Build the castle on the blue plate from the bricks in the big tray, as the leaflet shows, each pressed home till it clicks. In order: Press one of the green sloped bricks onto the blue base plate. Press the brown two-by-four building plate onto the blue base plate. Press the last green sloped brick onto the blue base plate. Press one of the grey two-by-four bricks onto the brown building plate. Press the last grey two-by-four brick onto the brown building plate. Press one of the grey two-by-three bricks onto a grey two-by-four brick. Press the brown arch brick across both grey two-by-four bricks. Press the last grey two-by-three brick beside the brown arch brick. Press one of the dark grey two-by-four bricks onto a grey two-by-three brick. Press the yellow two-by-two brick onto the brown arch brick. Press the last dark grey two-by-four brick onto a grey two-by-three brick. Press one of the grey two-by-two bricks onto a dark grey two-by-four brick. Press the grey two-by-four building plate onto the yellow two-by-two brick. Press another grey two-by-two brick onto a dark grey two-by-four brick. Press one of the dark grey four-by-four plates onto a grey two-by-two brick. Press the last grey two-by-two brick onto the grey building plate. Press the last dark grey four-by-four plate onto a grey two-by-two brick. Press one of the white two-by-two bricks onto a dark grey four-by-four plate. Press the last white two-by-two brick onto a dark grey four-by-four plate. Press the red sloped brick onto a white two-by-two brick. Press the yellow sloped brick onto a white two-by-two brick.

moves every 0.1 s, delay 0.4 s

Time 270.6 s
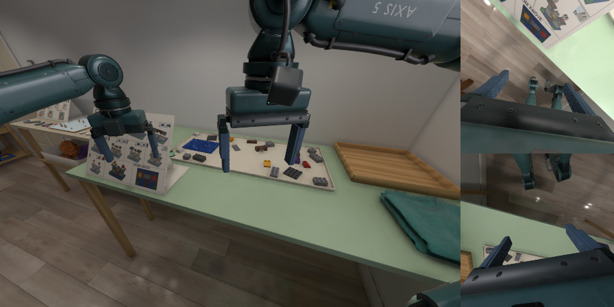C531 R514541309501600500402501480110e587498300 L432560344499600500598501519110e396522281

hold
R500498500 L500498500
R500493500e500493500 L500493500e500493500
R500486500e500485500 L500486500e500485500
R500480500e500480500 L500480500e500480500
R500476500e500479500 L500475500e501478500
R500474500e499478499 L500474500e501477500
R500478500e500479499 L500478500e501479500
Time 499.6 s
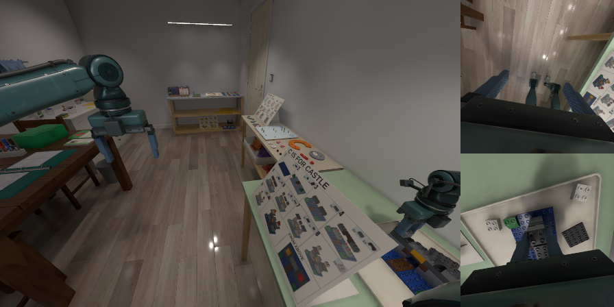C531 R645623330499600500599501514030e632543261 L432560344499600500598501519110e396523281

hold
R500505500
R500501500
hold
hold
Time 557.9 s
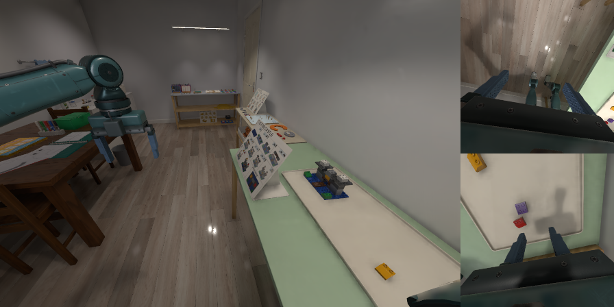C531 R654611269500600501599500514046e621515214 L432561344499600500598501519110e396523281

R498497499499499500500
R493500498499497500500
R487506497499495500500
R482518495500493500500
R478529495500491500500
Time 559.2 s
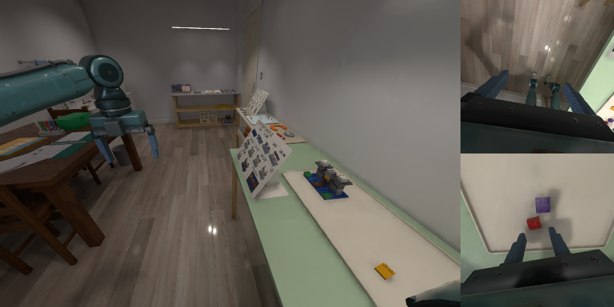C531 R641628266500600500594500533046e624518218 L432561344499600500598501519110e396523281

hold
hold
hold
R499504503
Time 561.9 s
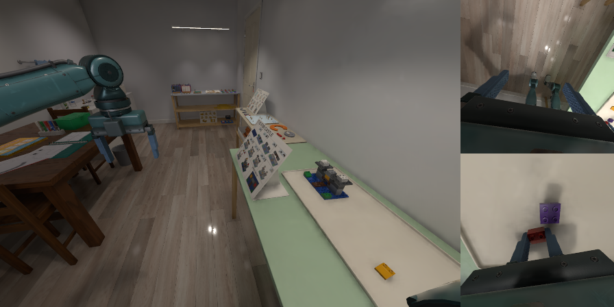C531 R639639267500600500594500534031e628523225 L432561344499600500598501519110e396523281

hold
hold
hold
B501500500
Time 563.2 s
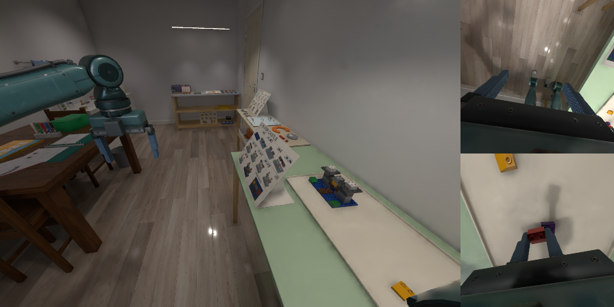C531 R639630267500600500594500534031e625519219 L432560344499600500598501519110e396523281

hold
hold
hold
hold
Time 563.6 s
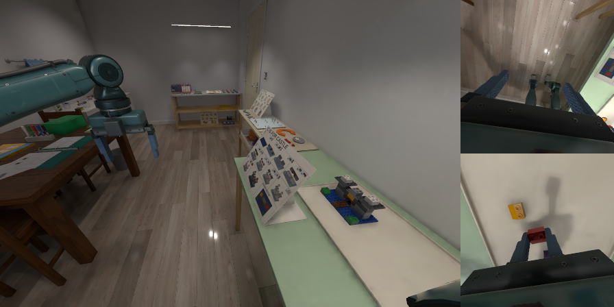C531 R639630267500600500594500534031e625519219 L432561344500600499598501519110e396523280

hold
hold
hold
R500492501
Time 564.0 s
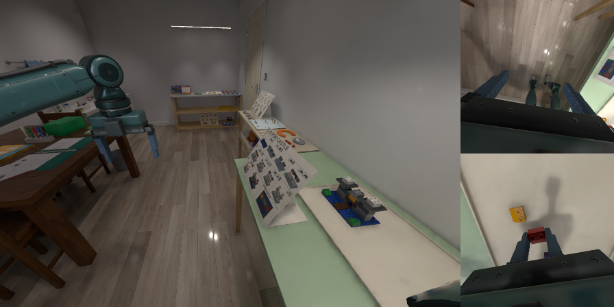C531 R639630267500600500594500534031e625519220 L432560345499600500598501519110e396523281

R500483503
R500474509500501500500
R500469518500502501500
R500471530500502501500
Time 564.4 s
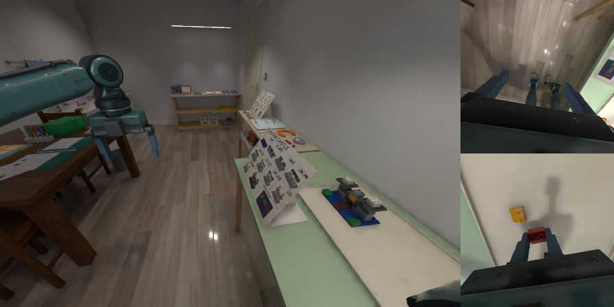C531 R639630267500600500594500534031e625519219 L432561344499600500598501519110e396523281

R500477542500503500500e509506517
R500485549500504500500
R500491552500504500500
R500493552500503500500
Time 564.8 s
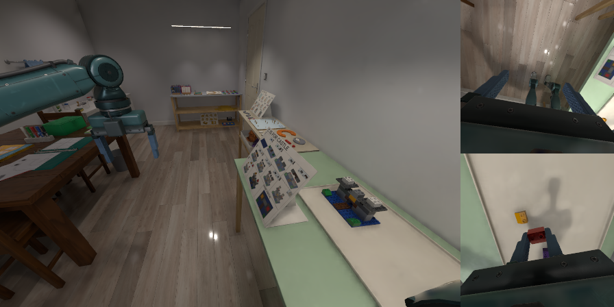C531 R639618273500600500595500532031e622515217 L432561344499600500598501519110e396523281

R500493553501503500500
R500493553501503499500
R501493553500503499500
R500493552500504500500
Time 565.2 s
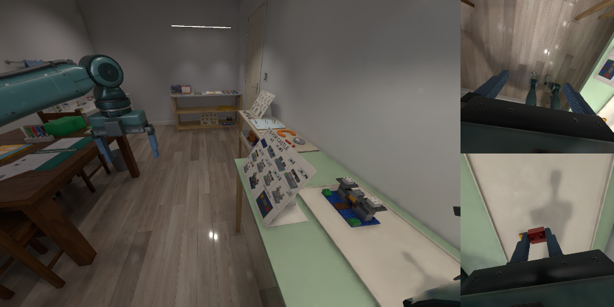C531 R639611298499600500596501527031e629521232 L432561344499600500598501519110e396523281

R500493552500504500500
R500493553501503499500
R500494553501503499500
R501495552500504499500
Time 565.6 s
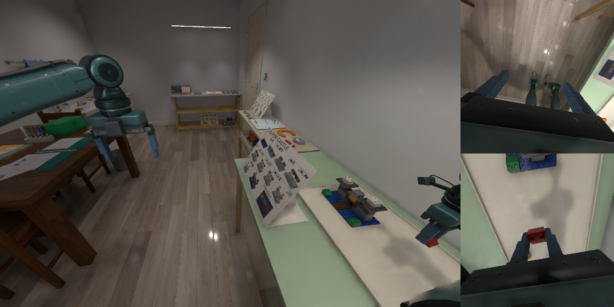C531 R639608319500600500597500522031e632529245 L432561344499600500598501519110e396523281

R501498549500503499500e481530550
R500503537501502499500
R500507524501501499500
R501510512
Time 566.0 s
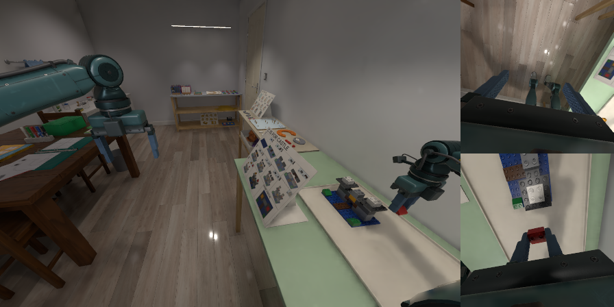C531 R639605345499600500599501516031e629549271 L432560344499600500598501519110e396523281

R501509504
R501505501
hold
R500500500
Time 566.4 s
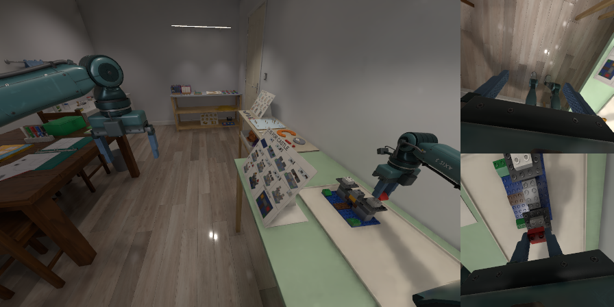C531 R639608357499600500599501513031e623555283 L432561344499600500598501519110e396523281

hold
hold
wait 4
R500500499
hold
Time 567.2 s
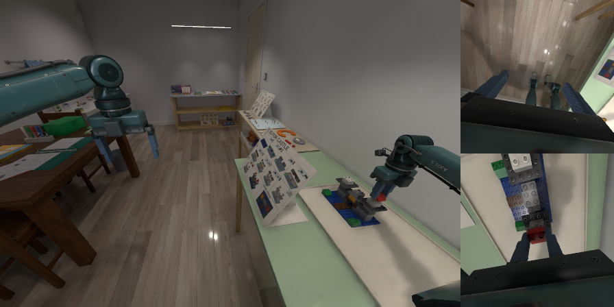C531 R639609357500600500599500514031e623555283 L432561344499600500598501519110e396523281

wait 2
R501504502500501500500
R501508503500501501500
R500507503
R500505501
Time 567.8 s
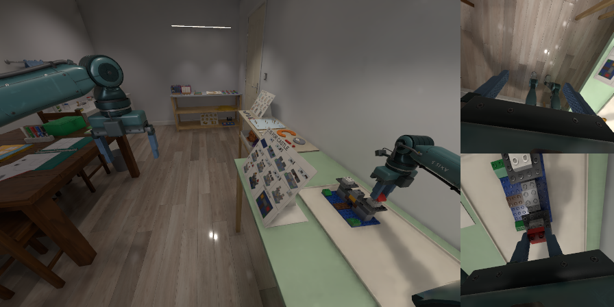C531 R639609357500600500599500514031e623555283 L432561344499600500598501519110e396523281

R500503500
R500503500
hold
hold
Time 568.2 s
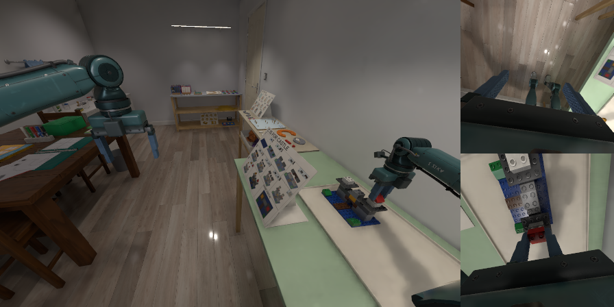C531 R639612358499600500599501513031e622556284 L432561344499600500598501519110e396523281

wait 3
R500502502
R500502503
hold
R500502500
R500505500
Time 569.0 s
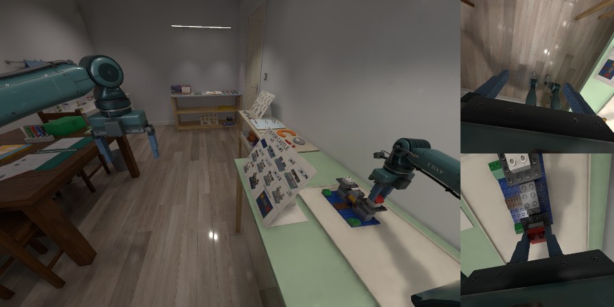C531 R639612358499600500599501513031e623556284 L432561344499600500598501519110e396523281

R500508500
R500510500
R500511500
hold
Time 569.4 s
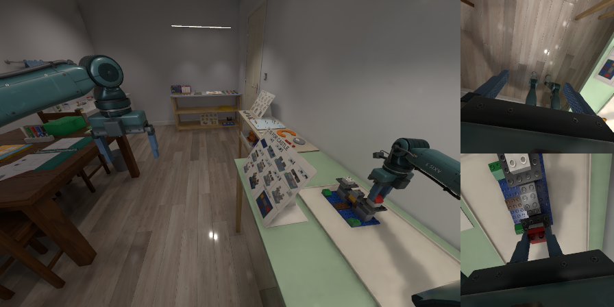C531 R639612358499600500599501513031e622557285 L432561344499600500598501519110e396523281

R500509500
R500506500
R500502500
hold
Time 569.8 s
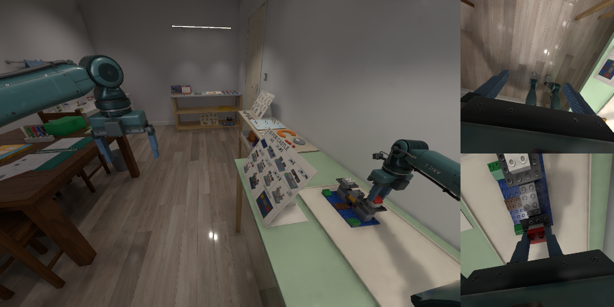C531 R639613358499600501599501513031e622557285 L432561345500600500598500519110e396523281

R500501500
hold
hold
R500501500500500500515
hold
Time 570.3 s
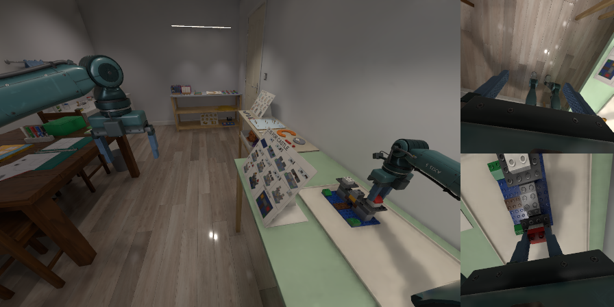C531 R639613358499600500599501513031e622557285 L432561344499600500598501519110e396523281

hold
hold
R500500500
hold
R500496500500499500500
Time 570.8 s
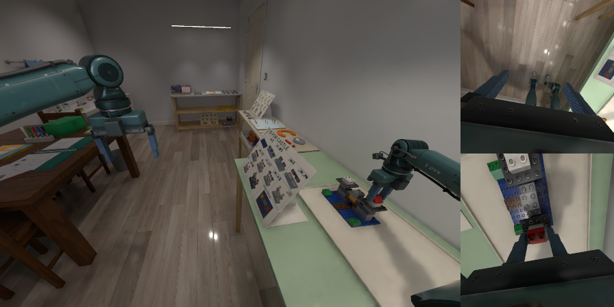C531 R639613358499600500599501513046e622557285 L432561344499600500598501519110e396523281

R500489499500498499500
R500481494499495499500
R498476488499491500500
R497479480500487500500
R497488473500484500500
R496498469500482500500
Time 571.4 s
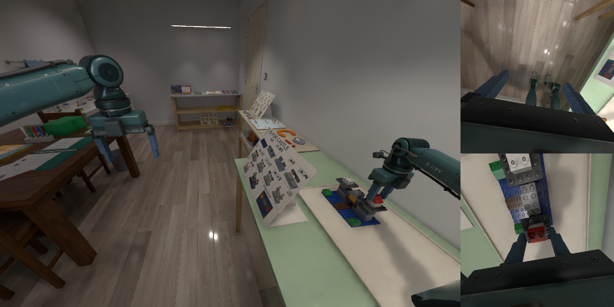C531 R639610357500600500599500515046e623555283 L432561344499600500598501519110e396523281

R496505468500482500500
R496509468499482501500
R496510468499482501500
R496511468500482501500
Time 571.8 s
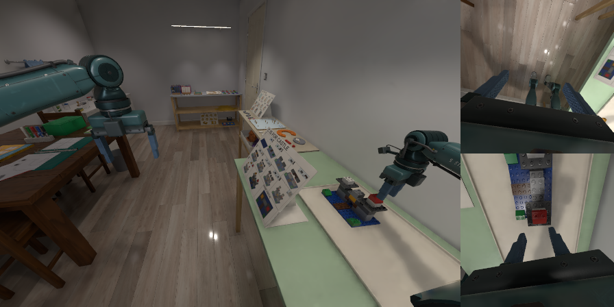C531 R638603348501600500593499536046e629549271 L432561344499600500598501519110e396523281

R496510468500482500500
R496510468499482500500
R496510469499482501500
R496510469500482501500e499486477
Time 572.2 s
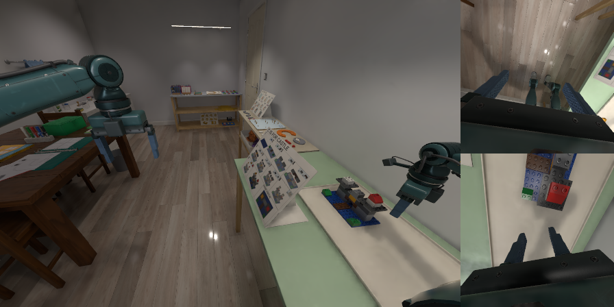C531 R636606335501600500582500558046e632541261 L432561344499600500598501519110e396523281

R496511468500482500500e498487477
R496510469500482500500e496484480
R496510468499482500500e495484481
R496510468500482500500e495487481
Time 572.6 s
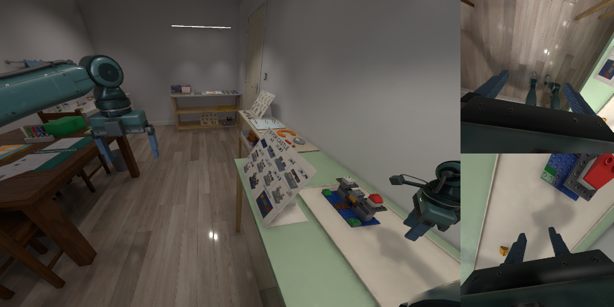C531 R634611319500600500560500580046e633530247 L432561344499600500598501519110e396523281

R496510469500482500500
R496510469499482501500
R496511468499482500500
R496510469500482500500
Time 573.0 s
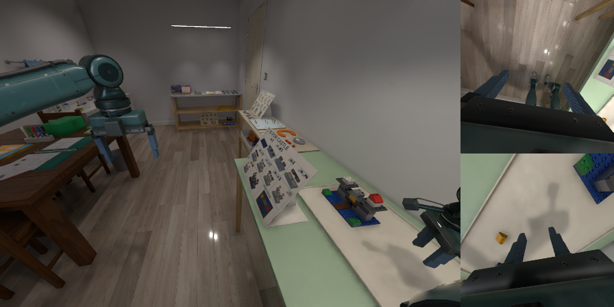C531 R633615307501600500538500593046e631525240 L432560344499600500598501519110e396523281

R496510469500482500500
R496512469500482500500
R496514468499482500500
R497515472499484500500e497498491
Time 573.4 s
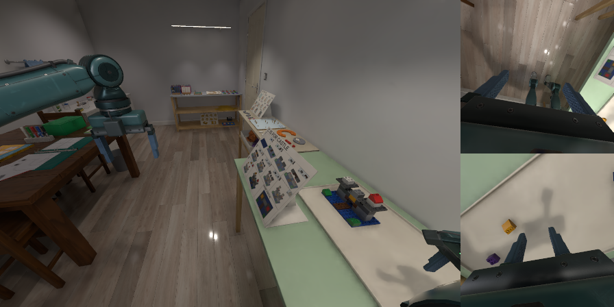C531 R631620293501600500511500599046e629520233 L432560344499600500598501519110e396523281

R497516479500487500500
R498515487500492500500
R499513495499497500500
R500508499
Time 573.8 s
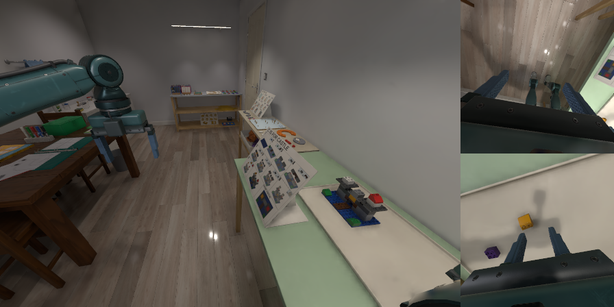C531 R629625279501600500482500598046e626516227 L432560344499600500598501519110e396523281

R500504500
hold
hold
hold
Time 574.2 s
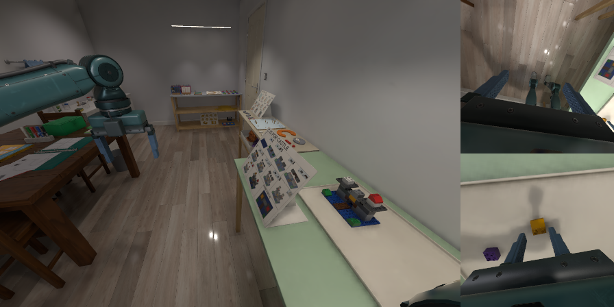C531 R629632273501600500469500595046e626517227 L432561344499600500598501519110e396523281

hold
R501506502501500501500
R501513504
R501516503
R500514501
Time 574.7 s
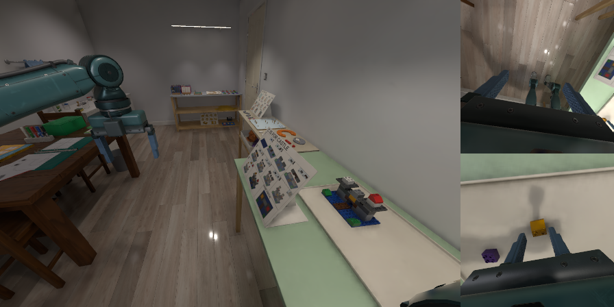C531 R629633273501600499470501595046e627517228 L432561344499600500598501519110e396523281

R500509499
R500504500
R500502500
hold
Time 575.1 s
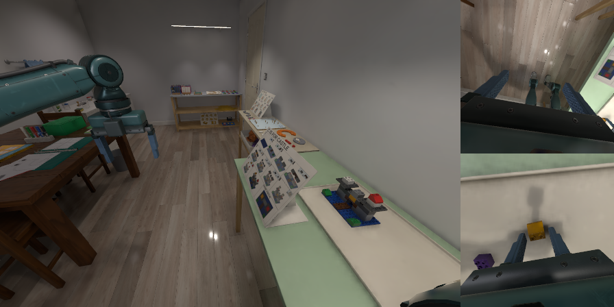C531 R629638274500600500470500595046e628520231 L432561344499600500598501519110e396523281

hold
hold
R500500500500499500460
R500500500500499500460
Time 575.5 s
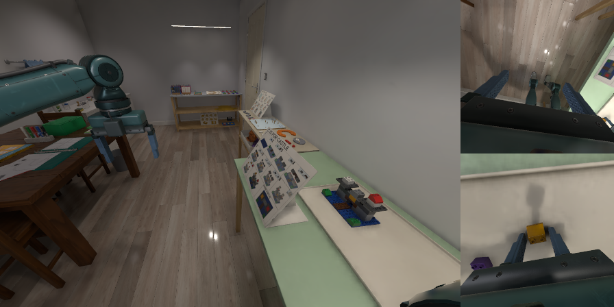C531 R629640274500600500470499595046e629522233 L432561344499600500598501519110e396523281

R500500500500500500460
R500500500500501500466
hold
hold
R500497500
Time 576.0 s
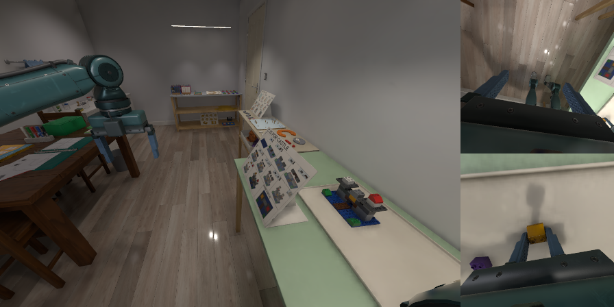C531 R629640274500600500469500595031e629522233 L432561344499600500598501519110e396523281

R500491500
R500489500
R499493500
R500497500
hold
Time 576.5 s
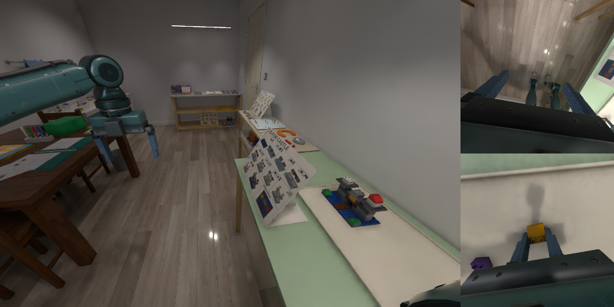C531 R629640274500600500470499595031e629522232 L432561344499600500598501519110e396523281

hold
R500500500
hold
B504500500
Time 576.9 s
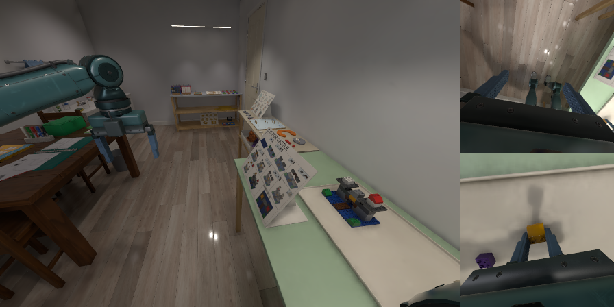C531 R629636274500600500470500595031e628519231 L432561344499600500598501519110e396523281

B516499499
B531498499
B544498499
B550498498
B548498498
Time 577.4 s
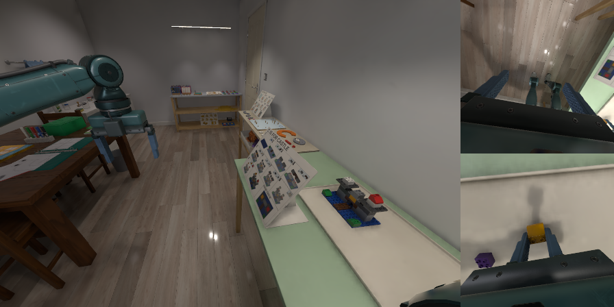C531 R629636274500600501470499595031e628520230 L432560345499600500598501519110e396523281

B537498499
B522499499
hold
hold
